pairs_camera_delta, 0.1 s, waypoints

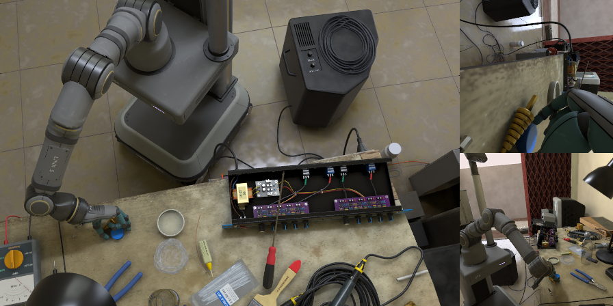R -290 204 1097, 24 78 58, 92 -37 12, 30, tips 13 10 104, 13 68 105, 6 36 62. Camera 1806, 0 -30 -95

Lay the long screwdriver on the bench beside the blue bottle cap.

position x=+1 y=-1 z=+0 grip=-5 thumb thumb_x=+0 thumb_y=+6 thumb_z=+0 index index_x=+0 index_y=-5 index_z=+0 middle middle_x=+0 middle_y=+0 middle_z=+0
